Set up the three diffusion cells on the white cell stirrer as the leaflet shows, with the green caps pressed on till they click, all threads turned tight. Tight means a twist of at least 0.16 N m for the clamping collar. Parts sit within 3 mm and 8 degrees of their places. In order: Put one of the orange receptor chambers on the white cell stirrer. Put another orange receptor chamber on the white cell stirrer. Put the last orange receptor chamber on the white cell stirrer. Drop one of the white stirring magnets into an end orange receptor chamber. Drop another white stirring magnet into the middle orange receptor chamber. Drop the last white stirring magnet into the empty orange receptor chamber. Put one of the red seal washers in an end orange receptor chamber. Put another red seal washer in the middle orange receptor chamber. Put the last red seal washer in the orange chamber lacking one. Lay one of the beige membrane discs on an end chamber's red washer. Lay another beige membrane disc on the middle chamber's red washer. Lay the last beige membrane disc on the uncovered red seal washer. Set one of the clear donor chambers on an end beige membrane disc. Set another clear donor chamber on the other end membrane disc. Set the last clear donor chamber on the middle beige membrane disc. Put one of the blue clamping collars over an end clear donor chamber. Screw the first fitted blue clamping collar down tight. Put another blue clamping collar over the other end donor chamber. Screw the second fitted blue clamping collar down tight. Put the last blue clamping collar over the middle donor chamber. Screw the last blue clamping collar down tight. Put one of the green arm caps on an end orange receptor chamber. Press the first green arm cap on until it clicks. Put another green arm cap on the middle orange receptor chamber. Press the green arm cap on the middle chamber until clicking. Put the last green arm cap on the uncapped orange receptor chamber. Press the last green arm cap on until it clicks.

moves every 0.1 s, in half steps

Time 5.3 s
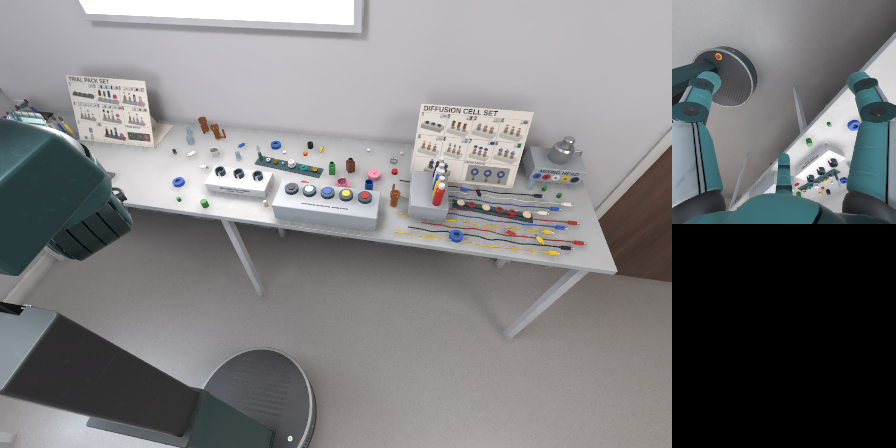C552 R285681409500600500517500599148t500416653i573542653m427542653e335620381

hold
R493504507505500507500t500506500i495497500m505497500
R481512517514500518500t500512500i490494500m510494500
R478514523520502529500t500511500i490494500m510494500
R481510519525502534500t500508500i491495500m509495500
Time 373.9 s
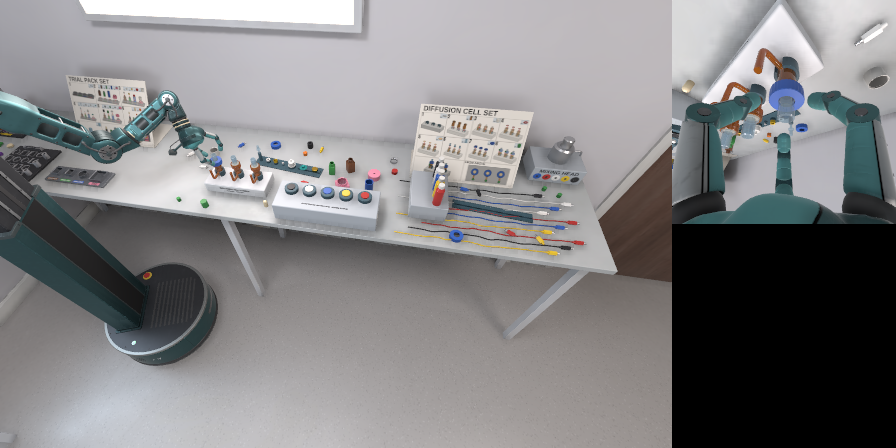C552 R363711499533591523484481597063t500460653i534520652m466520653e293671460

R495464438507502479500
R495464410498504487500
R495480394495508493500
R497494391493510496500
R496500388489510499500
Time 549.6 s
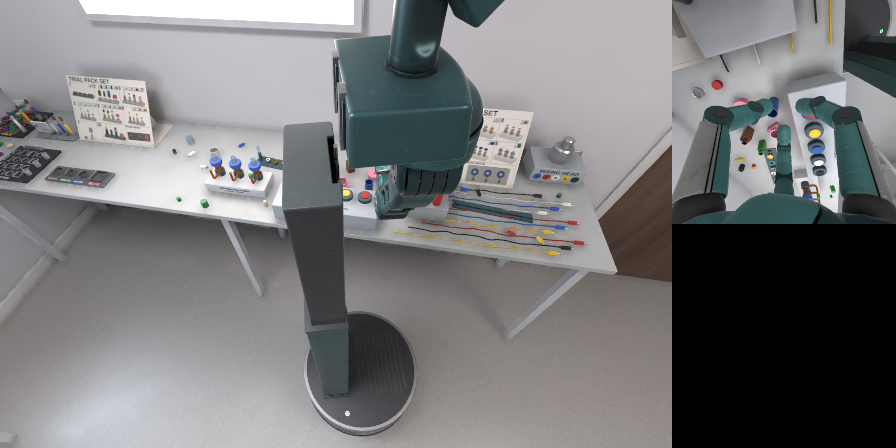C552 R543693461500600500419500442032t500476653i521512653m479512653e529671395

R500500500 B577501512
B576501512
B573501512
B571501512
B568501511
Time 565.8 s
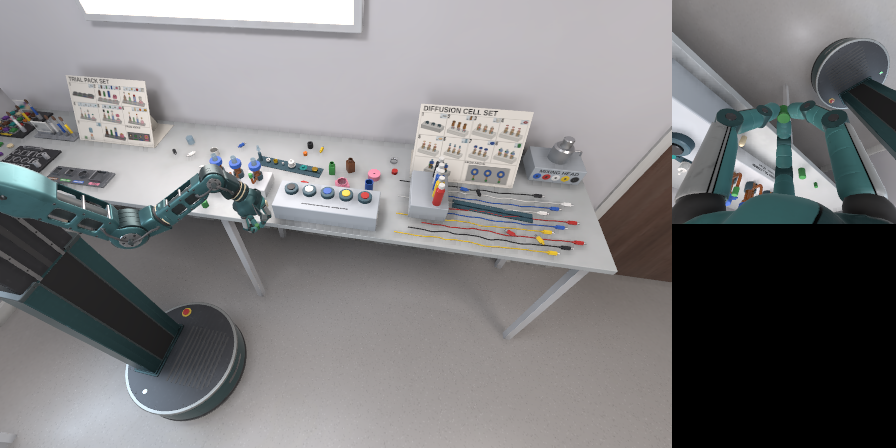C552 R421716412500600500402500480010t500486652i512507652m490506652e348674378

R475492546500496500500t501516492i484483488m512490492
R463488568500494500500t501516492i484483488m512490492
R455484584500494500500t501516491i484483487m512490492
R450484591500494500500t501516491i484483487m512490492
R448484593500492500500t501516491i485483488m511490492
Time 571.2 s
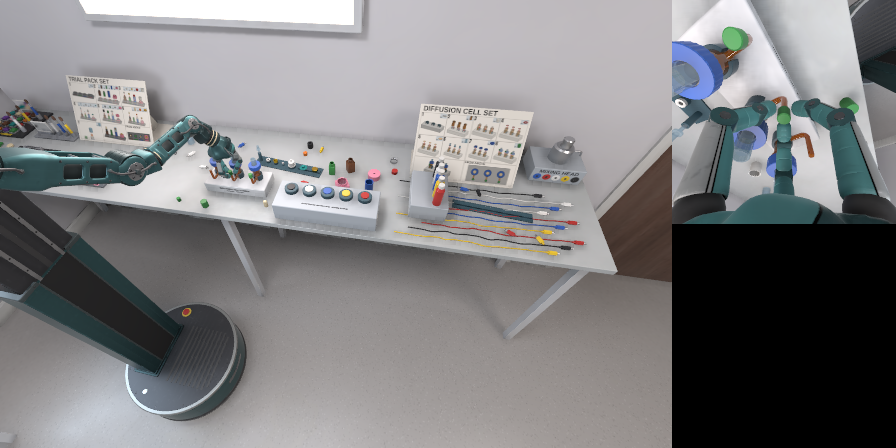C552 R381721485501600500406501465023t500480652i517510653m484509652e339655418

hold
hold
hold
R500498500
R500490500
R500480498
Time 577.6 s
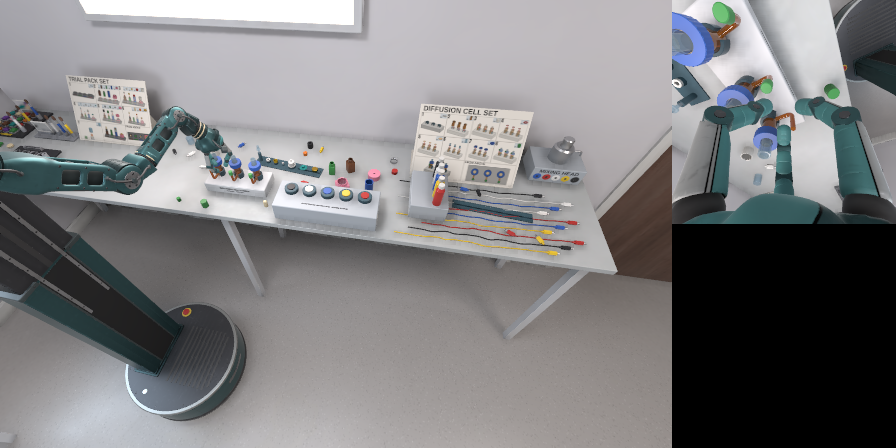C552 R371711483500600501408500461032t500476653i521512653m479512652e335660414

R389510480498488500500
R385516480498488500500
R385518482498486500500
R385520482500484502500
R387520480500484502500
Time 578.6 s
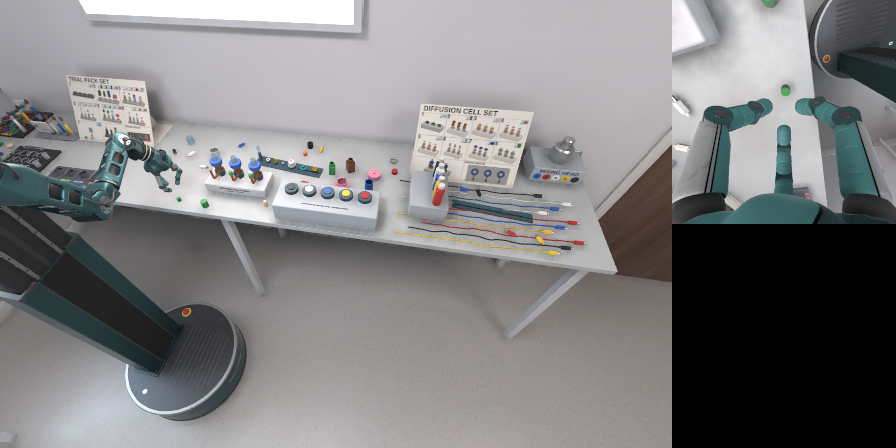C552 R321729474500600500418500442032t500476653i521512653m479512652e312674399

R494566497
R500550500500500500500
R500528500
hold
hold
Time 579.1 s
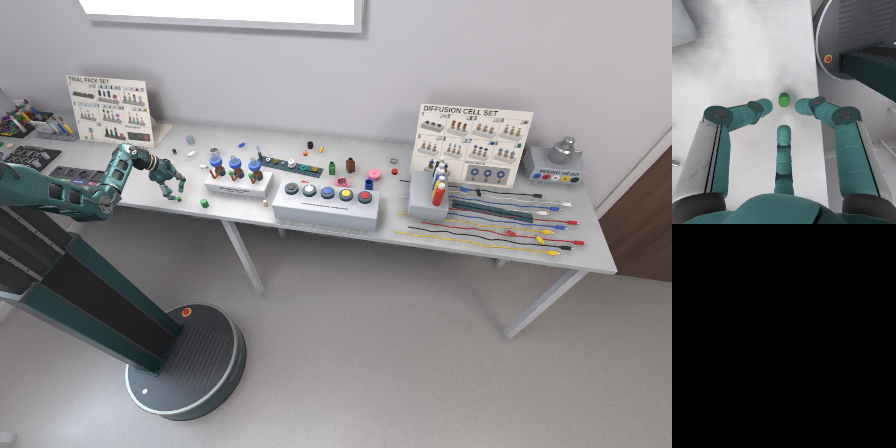C552 R321738474500600499418500442032t500476653i521512653m479512652e311674399

hold
R504516496
R508534497502500500500
R506540497
R502532498
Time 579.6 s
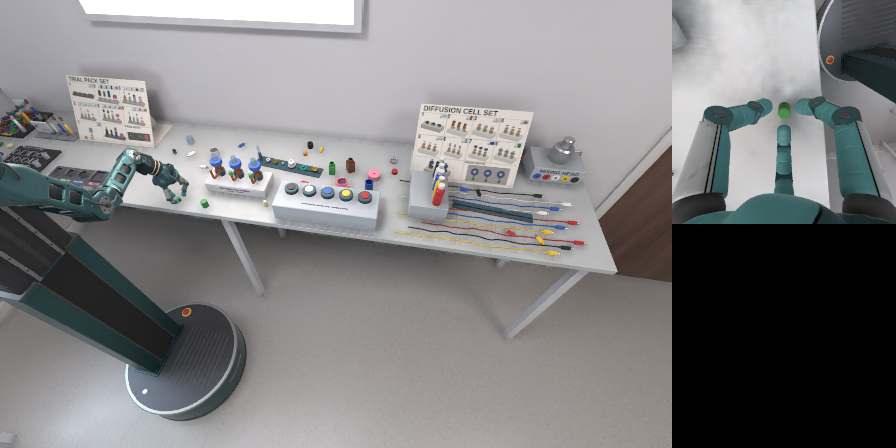C552 R322745474500600500418500442032t500476653i521512653m479512652e312674399

R500518500
hold
hold
hold
Rt500505500i495497500m504498500
hold
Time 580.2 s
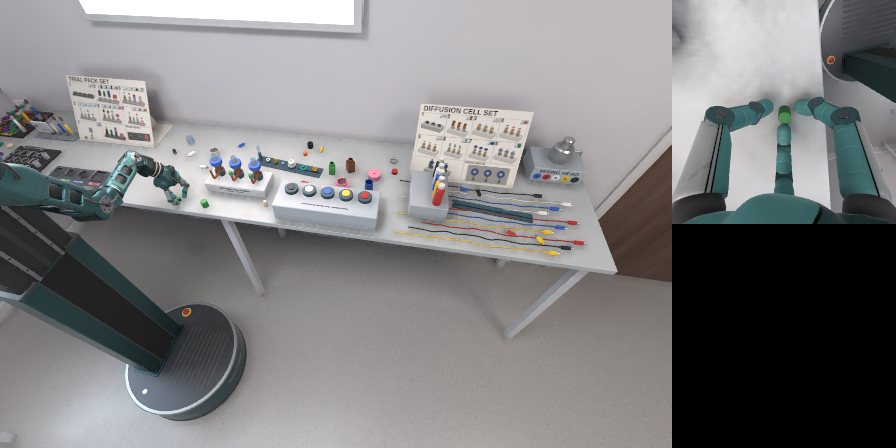C552 R322746474500600500418500442027t500478653i519511653m480511652e312674399

Rt500505500i495497500m504498500
Rt500505500i495497500m504497500
Rt500505500i495497500m504498500
Rt500505500i495497500m504497500
Rt500505500i495497500m505497500
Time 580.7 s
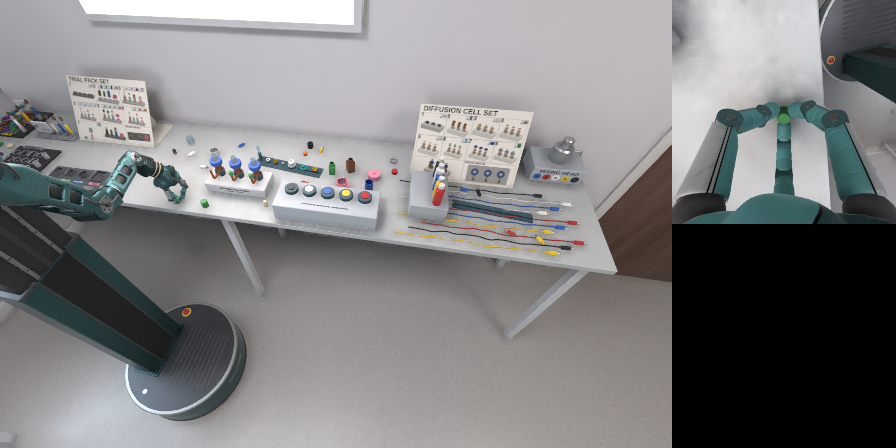C552 R322746474500600500418500442014t500485653i512507653m486508653e312674399

Rt500501499i498499499m501499499
Rt500506497i492495495m508496496
Rt500511494i485491490m515492491
Rt500515492i481489487m519489488
hold
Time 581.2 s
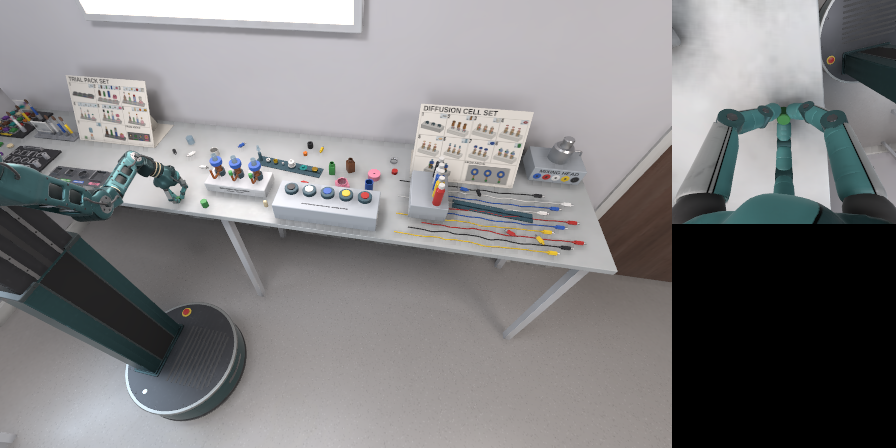C552 R322746474500600500418500442010t500487652i511506652m487507652e312674399

hold
hold
R500474500
R500448500
R500424500
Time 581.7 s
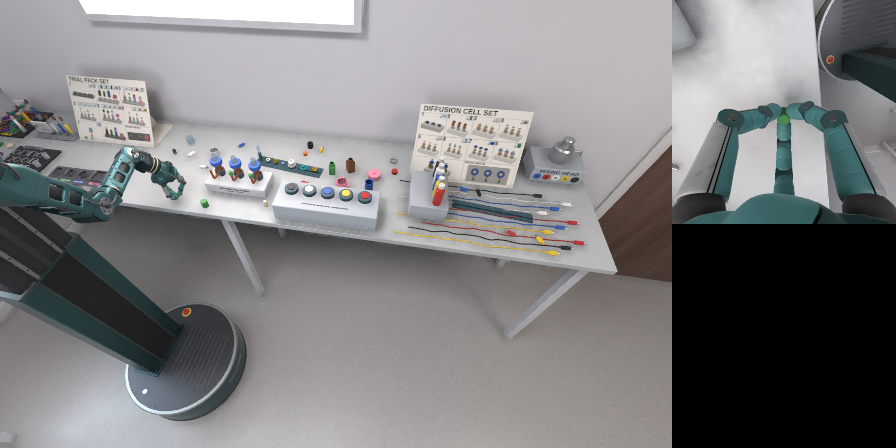C552 R322739474500600501418500442010t500487652i510506652m487507652e312674398

R502414500
R514404505498502500500
R527404511498506500500
R550416519498512500500
R572434528500516500500
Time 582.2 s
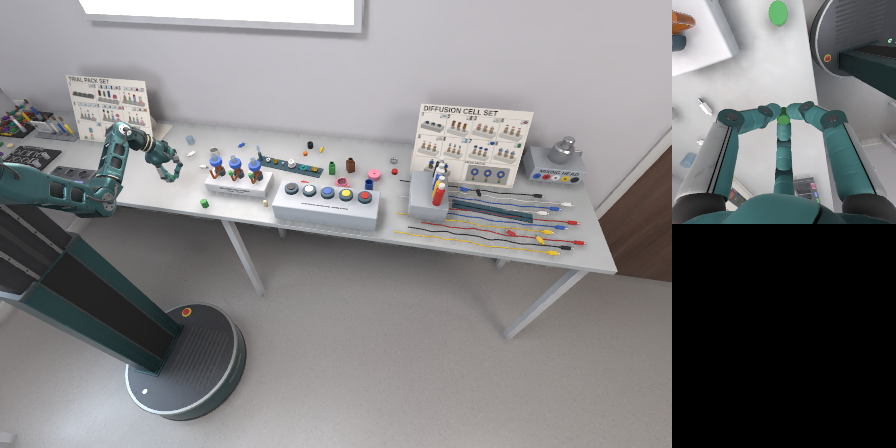C552 R329716477500600500415500447010t500487652i510506652m487507652e314672401

R587450533500518500500
R591460534498518500500
R591466534498516500500
R587468531500516500500
R577480528500514498500
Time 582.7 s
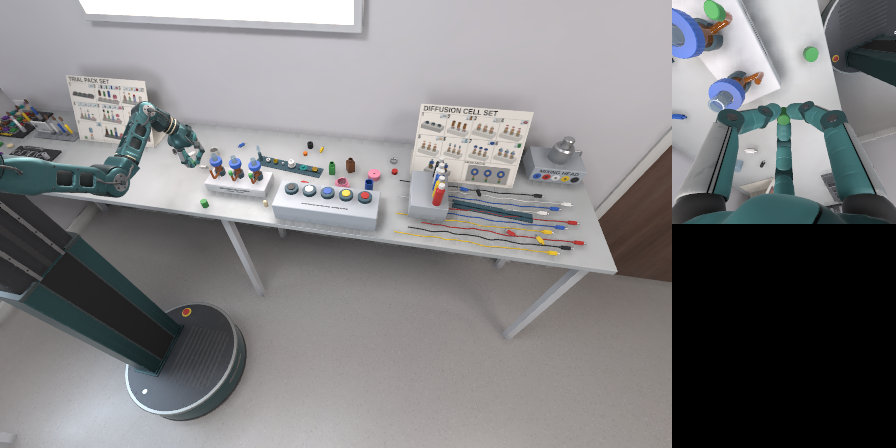C552 R352707485500600499408499460010t500487652i510506652m487507652e323663414

R566492525500512498500
R545510517500508498500
R527520509
R512518503502502500500
hold
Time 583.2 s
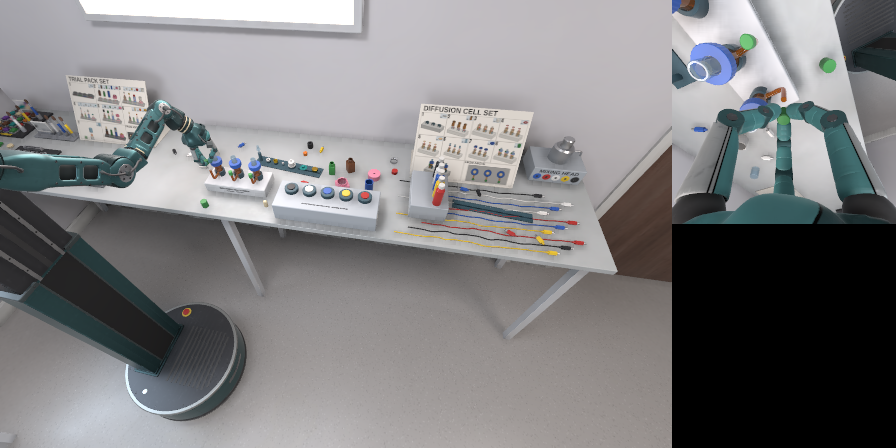C552 R361709488500600500406500465010t500487652i510506652m487507652e329658419

hold
hold
hold
R500522500
R500540500
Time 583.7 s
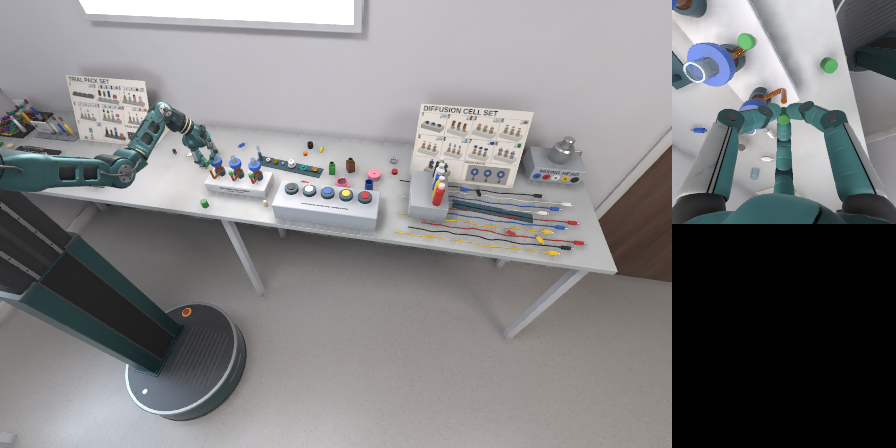C552 R361712488500600500406500465010t500487652i510506652m487507652e329658418

R500544498
R500532500
R500518500
Ri482490489
hold
hold
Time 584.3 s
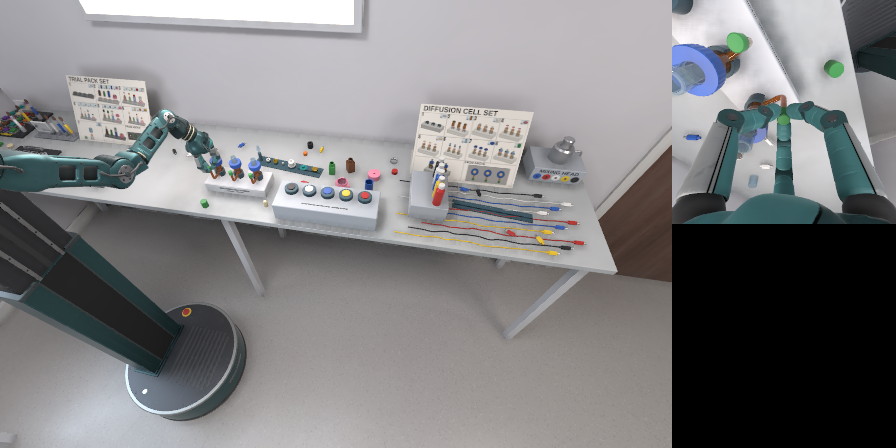C552 R361718488500600500406500465010t500487652i511506652m487507652e329659418

R500502498
R500506498
R500510500
R500512500
R500510500
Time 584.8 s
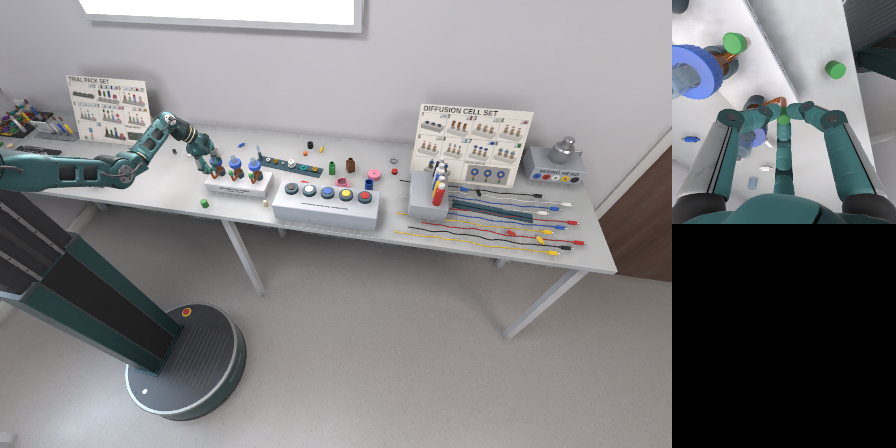C552 R361720488500600500406500465010t500487652i511506652m487507652e329659418

R500508502
R500506502
hold
hold
hold
Rt500510495i486493492m514492492
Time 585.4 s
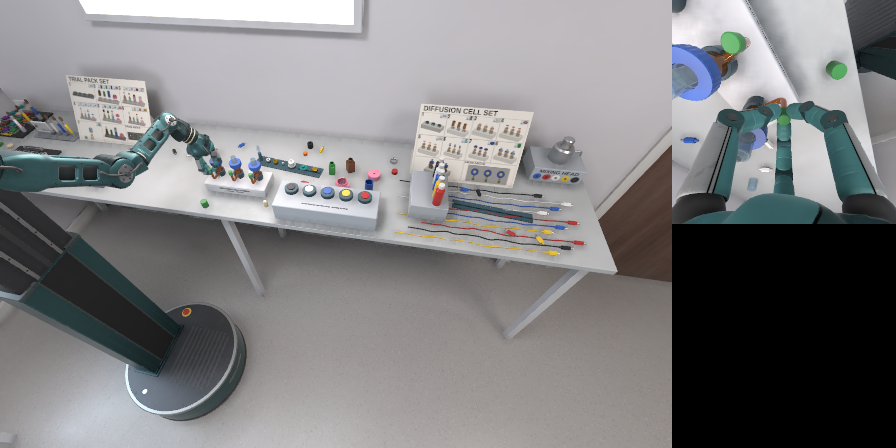C552 R361721488500600500406500465010t500487652i511506652m487507652e329658418

Rt500503499i495497498m505497498
Rt500499500i501500500m499500500
Rt500499500m499501500
Rt500498500i501501500m499501500
Rt500498500i501501500m498501500
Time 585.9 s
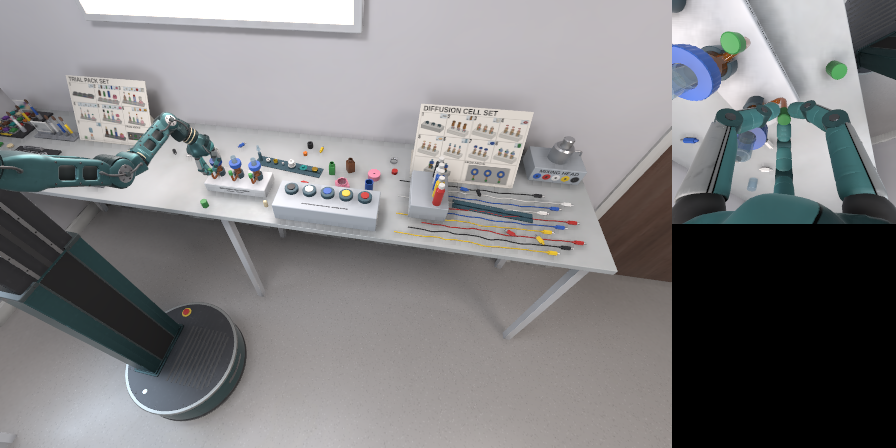C552 R361721488500600500406500465014t500485652i513507653m485508652e329658418

Rt500495500i505503500m496502500
hold
Rt500497500m498501500
hold
Rt500499500
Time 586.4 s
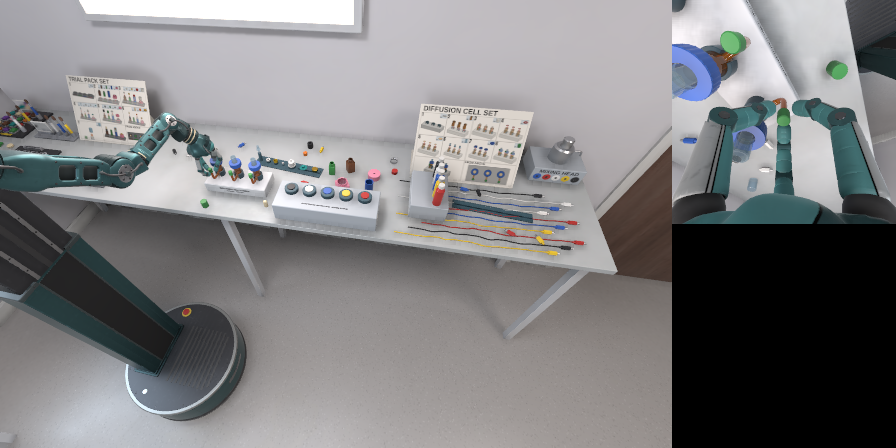C552 R361721488500600500406500465024t500480652i518510653m482510652e329658418

R500498500
R500496500
R500486500
R500478500
R498474500
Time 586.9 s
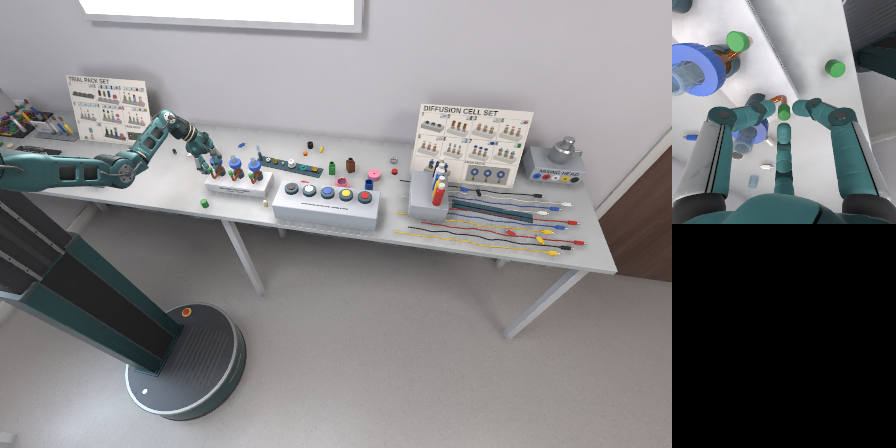C552 R361718488500600500406500465024t500479652i518510653m482510652e329658418

R498476500
R498484500
hold
hold
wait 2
Rt500502500i497498500m502499500
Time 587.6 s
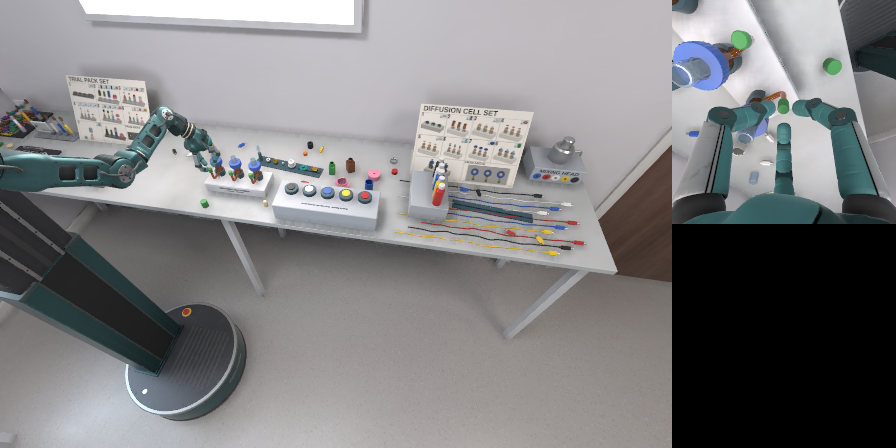C552 R360715489500600500406500465024t500480652i518510653m482510652e328658418

R502500500t500504500i495497500m504498500
R502502502500500498500t500504500
R502504502t500504500i495497499m504498500
Rt500504500i495497499m504498500
R500502500t500504500i496498500m504498500
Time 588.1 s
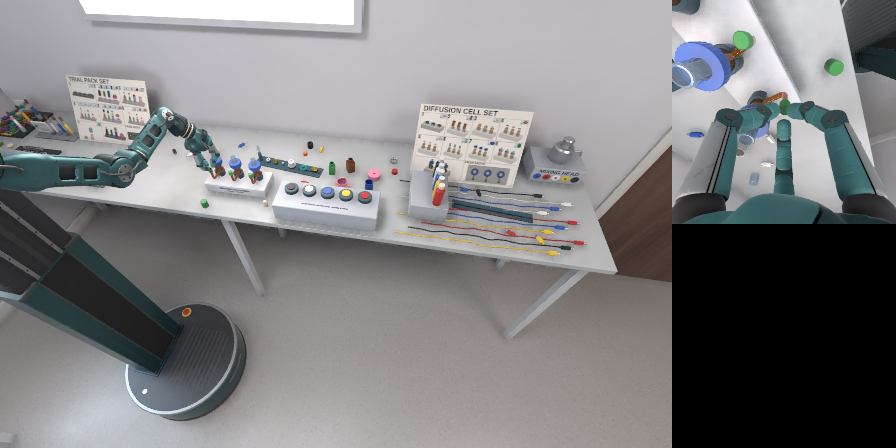C552 R361716489501600500406501465010t500486652i510506652m488507652e328658419

R500502500t500504500m504498500
R500504500t500503499i496498498m504497498
R500506500t500501500i499500500m501499500
R500508500t500503499i495497498m504497498
R500508500t500507496i490494494m510494494
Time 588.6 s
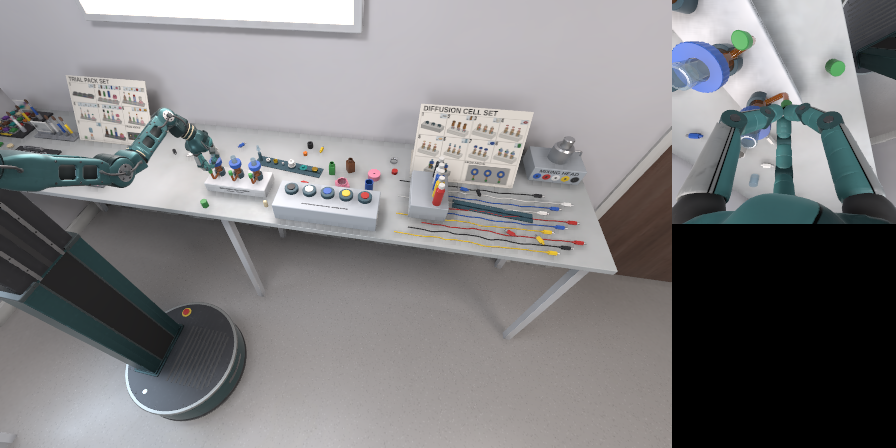C552 R361717489501600500406501465001t500490651i507504651m492504651e328658419

R500508500t500511494i486492491m514492491
R500508502t500499502i503502502m498501502
R500508502t500498502i503502502
R500512504
R502514502i503502501
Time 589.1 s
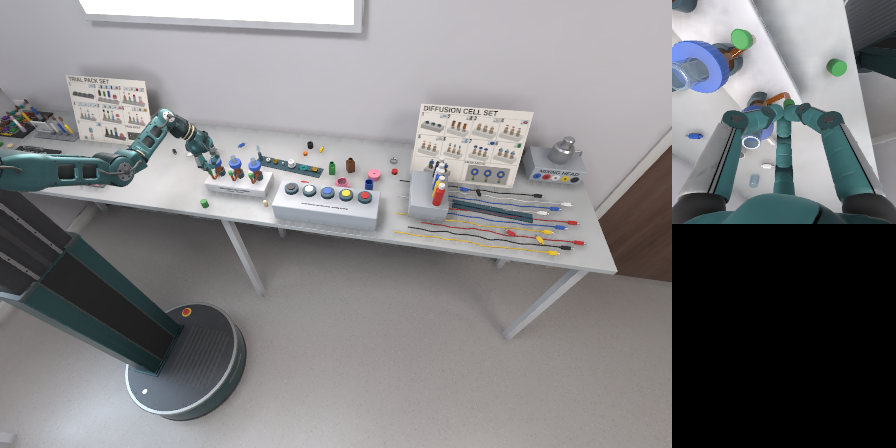C552 R361717489501600500406501465002t500490652i507504651m491505653e329657419

R502516502i503502502
R502520504
R502522504i504502504
R502524504
R502526504
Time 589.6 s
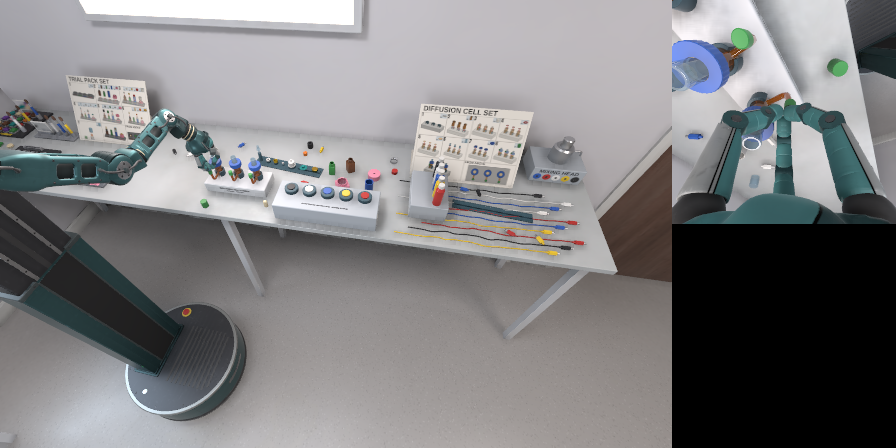C552 R361718490501600500406501465003t500490652i507504650m491505653e329656420

R502528504i505503505
R501532506
R501534506
R503506508i506503506
hold
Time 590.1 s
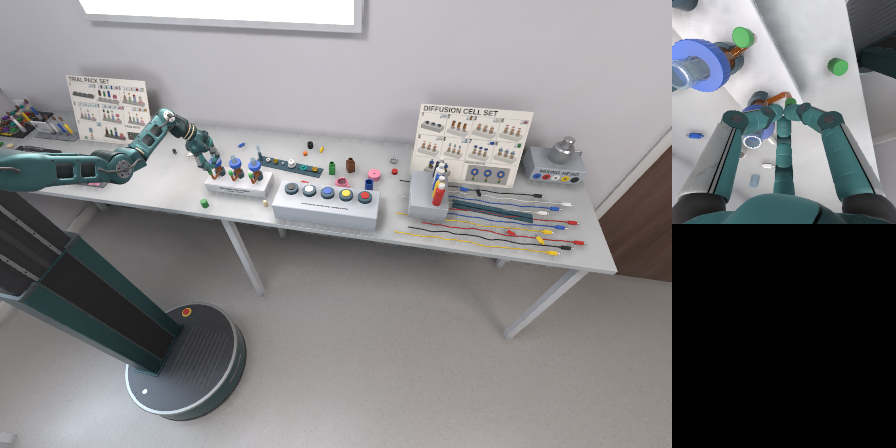C552 R361717490501600500406501465004t500490652i509505653m491505653e329656421

hold
Ri504502503
Ri502501502
hold
Ri503502502
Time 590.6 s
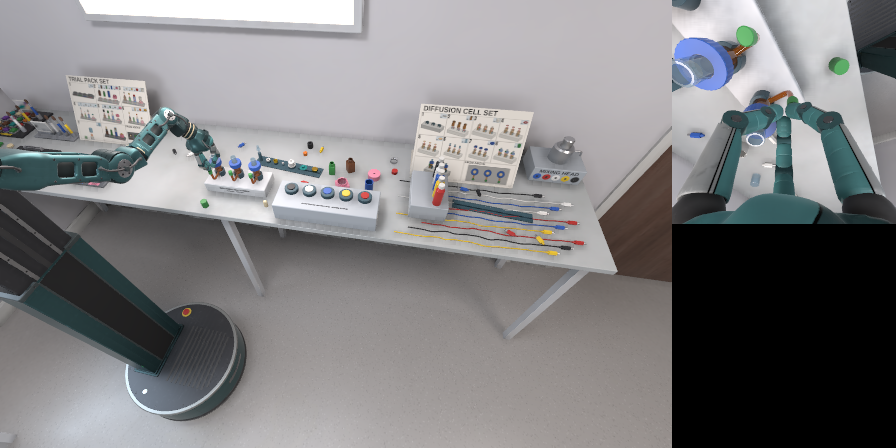C552 R361717491501600500406501465004t500490652i510506654m491505653e329655421

R502518502
R502520502i503502501
R502522502i502501501
R502526502
R502526504
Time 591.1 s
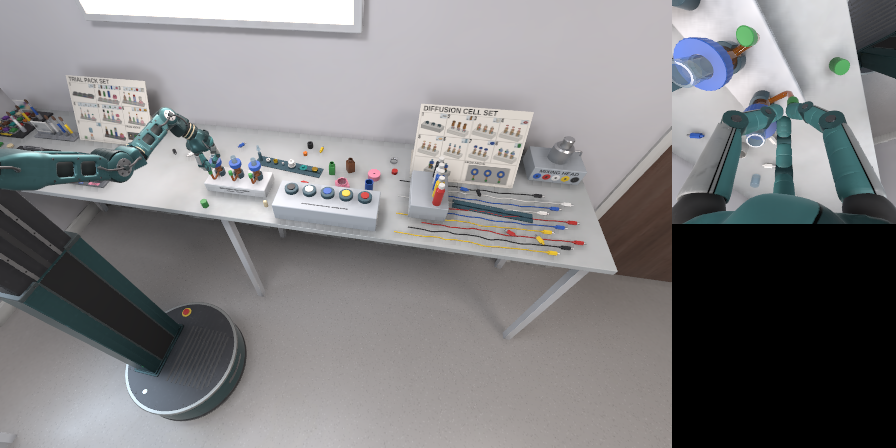C552 R361717491501600500406501465005t500490652i510506652m491505653e329655422

R504530504i501501502
R503532506
R503534506
R503538506i500500502
R503540506
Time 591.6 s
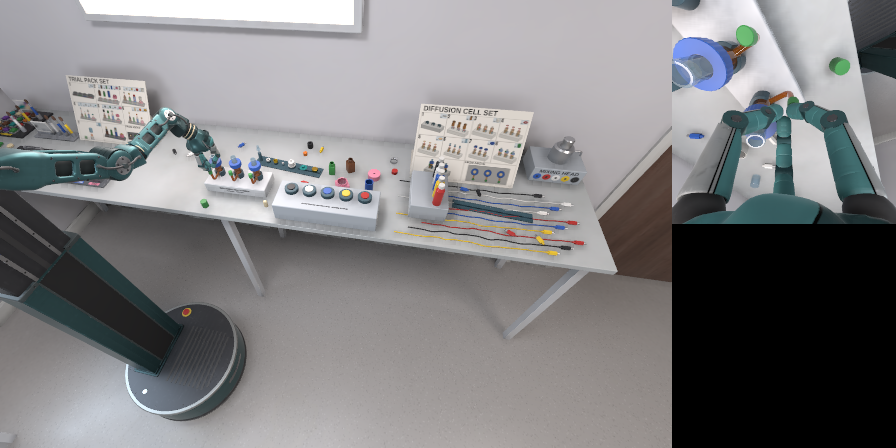C552 R361718491501600500406501465005t500490652i510506652m491505653e329654423

R503542508
R503544510i500500503
R505546511
R505550511i499499504
R505552511
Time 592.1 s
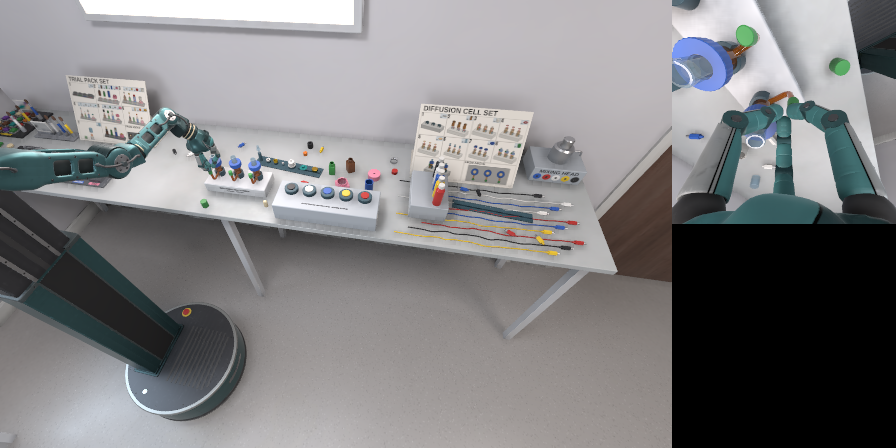C552 R361718491501600499406501465005t500490652i511506651m491505653e330652424

R505556513i498499504
R508512517498500502500t500499500m499500500
hold
hold
hold
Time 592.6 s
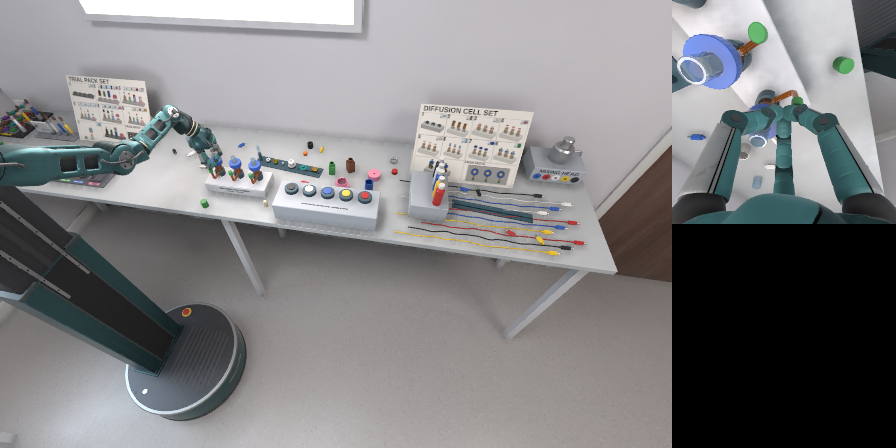C552 R362717493500600498406500465000t500491651i506503653m491505652e330651425

R496514496i505503503
R498512496t500497502i505503502
Ri506503502m498501501
R502512504i506504501
Ri507504501
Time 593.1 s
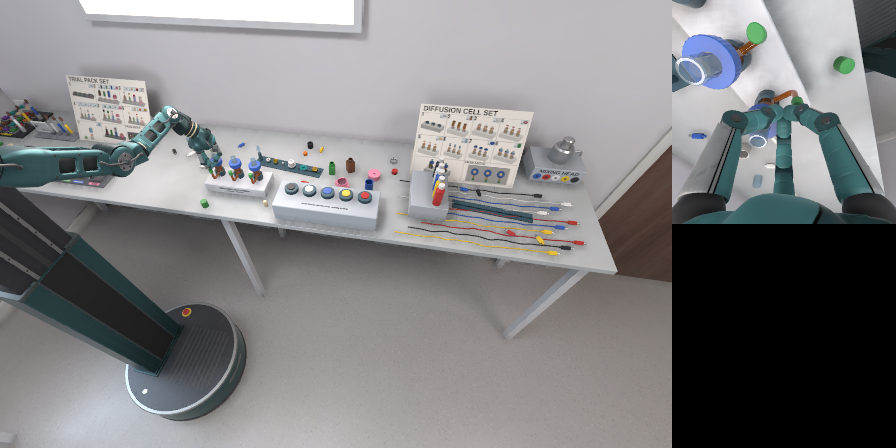C552 R362717493501600499406500465001t500490652i506504652m491505652e330652424

Rt500496502i508504502
R498514498
R500516500i508505503
R500520502m497502502
R500522502t500495502i508505503
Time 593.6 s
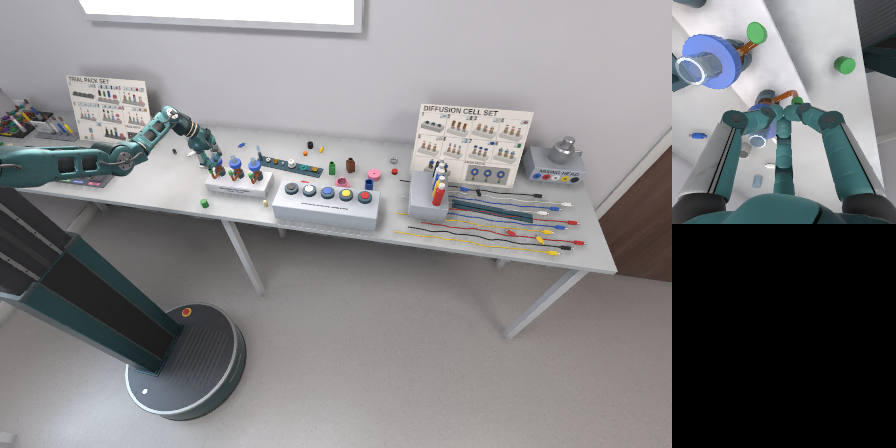C552 R362718493501600499406501465002t500490652i508504651m491505652e330652424

R500526502i509505504
R500528502
R500532504i510506504
R500534504t500494503i510506505m496502502
R500536504
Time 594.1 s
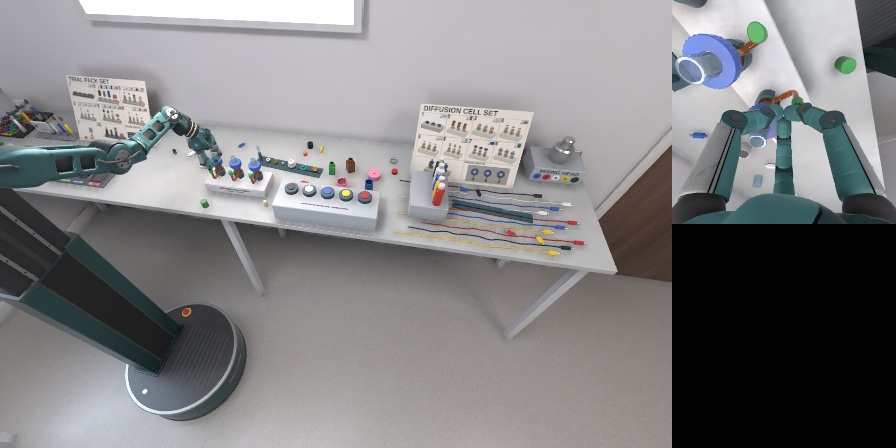C552 R362718493502600500406501465002t500490652i508504651m491505652e330650425

R501540506i511506506
R501542506t500493503m496503503
R501546506i512507506
R501548508i512507507
R501552508t500492504i513507507m495503504
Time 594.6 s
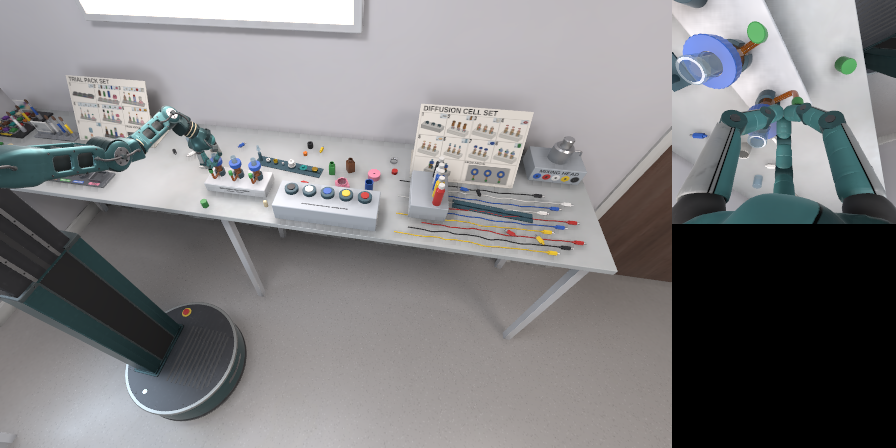C552 R362718493502600500406501465002t500490651i507504651m491505651e331648427

R501554510t500497502i506504504m498501502
R506512517498500502500t500502499i499499499m504498498
Rt500505498i496498498m506496497
R508514517498500500500i495497498
hold
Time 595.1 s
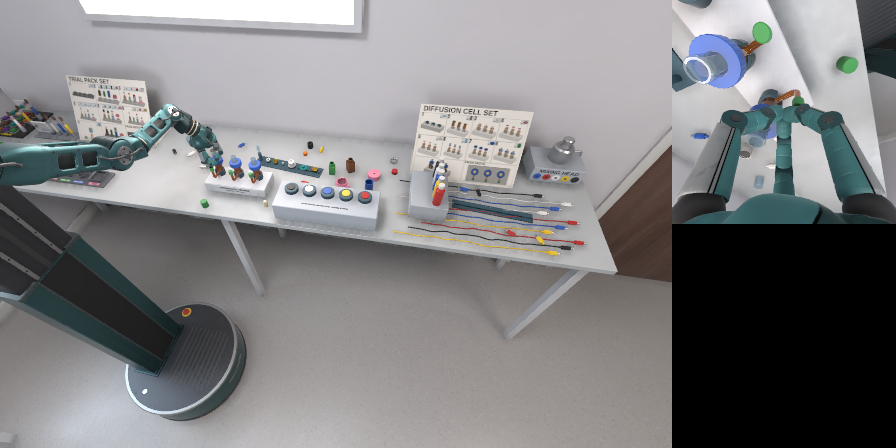C552 R363717494502600498406501465000t500491651i505503650m492504650e331648427

hold
hold
Ri498499499
R501514508t500503499m504498499
Rt500502499i499500499m503498499
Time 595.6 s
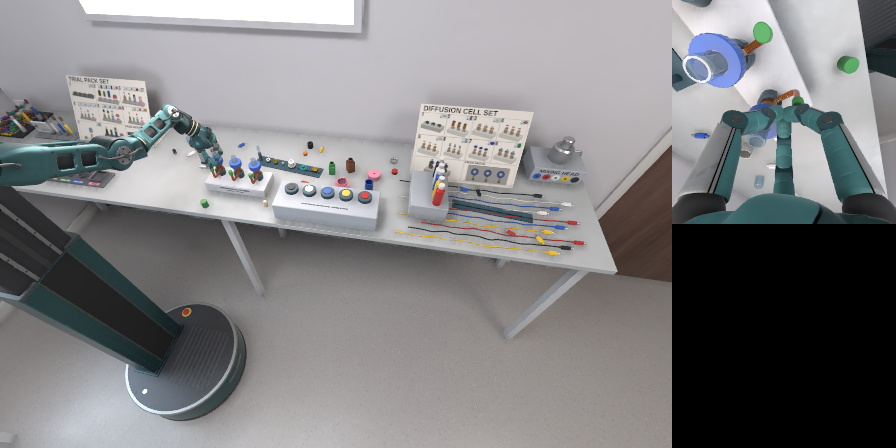C552 R363717494502600499406501465000t500491651i506503650m493504651e331648427

R500514504
R495504493500500502500i501500500m502499499
R490494481502500502500i499500500
R488486477502500502500i498499499m503498498
R488482477502500502500t500498501i503502502m498501502
